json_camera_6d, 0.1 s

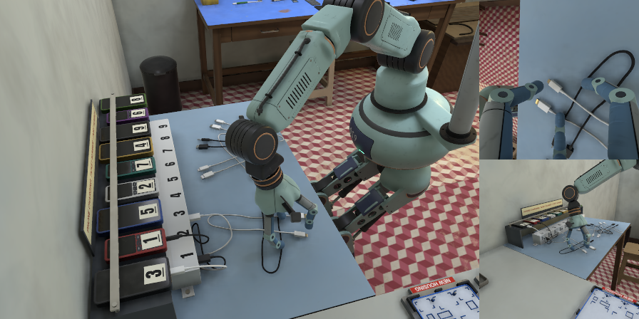R 116 149 803, 38 73 58, -92 21 34, 70, tips 0 -36 146, 40 24 146, -39 24 147. Base. Camera 672, 0 -75 -66
{"arm": {"position": [0.116, 0.149, 0.803], "rotation": [-0.128, 0.656, -0.744, -0.918, 0.206, 0.340], "gripper": 0.070, "thumb": [0.000, -0.036, 0.146], "index": [0.040, 0.024, 0.146], "middle": [-0.039, 0.024, 0.147]}, "base": [0.000, 0.000, 0.000]}

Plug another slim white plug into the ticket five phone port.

{"arm": {"position": [0.116, 0.138, 0.793], "rotation": [-0.127, 0.652, -0.747, -0.952, 0.130, 0.276], "gripper": 0.059, "thumb": [0.000, -0.037, 0.147], "index": [0.032, 0.019, 0.147], "middle": [-0.033, 0.020, 0.147]}, "base": [0.000, 0.000, 0.000]}
